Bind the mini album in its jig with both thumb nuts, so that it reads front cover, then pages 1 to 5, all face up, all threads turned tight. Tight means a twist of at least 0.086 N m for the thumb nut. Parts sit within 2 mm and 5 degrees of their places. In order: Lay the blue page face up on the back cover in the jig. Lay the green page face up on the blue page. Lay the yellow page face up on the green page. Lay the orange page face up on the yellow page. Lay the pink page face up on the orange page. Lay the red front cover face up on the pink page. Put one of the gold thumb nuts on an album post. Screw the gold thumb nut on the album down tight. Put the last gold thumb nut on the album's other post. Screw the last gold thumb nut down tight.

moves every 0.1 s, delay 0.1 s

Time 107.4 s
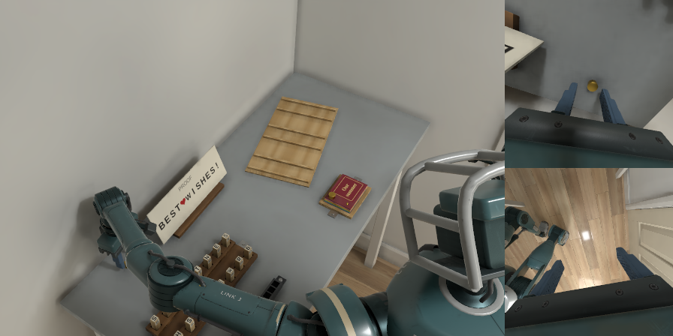C546 R644756459499600501556500583095e699670418 L418783445500600500460500408042e461717384

L501508498500502500494
L500508500
L500506500
L500503500
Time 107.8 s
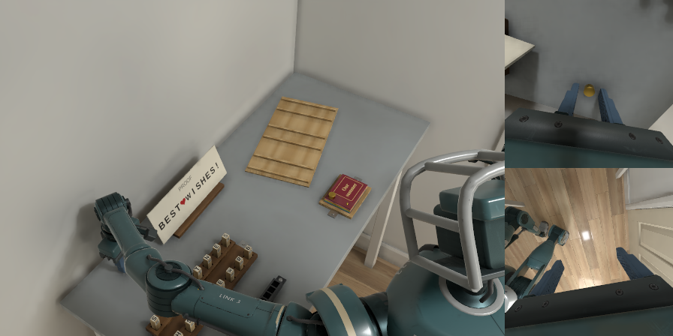C546 R644756459499600501556500583095e699670418 L419786443501600500459500409036e461718383

hold
hold
L500500500500500500464
hold
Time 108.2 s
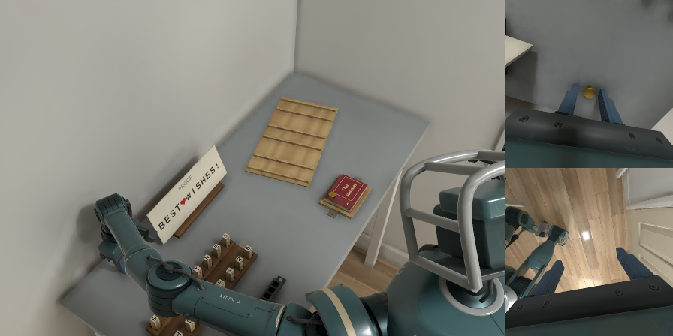C546 R644756459499600501556500583095e699670418 L419787443501600500459500409036e461718383

hold
hold
hold
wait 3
L500485500
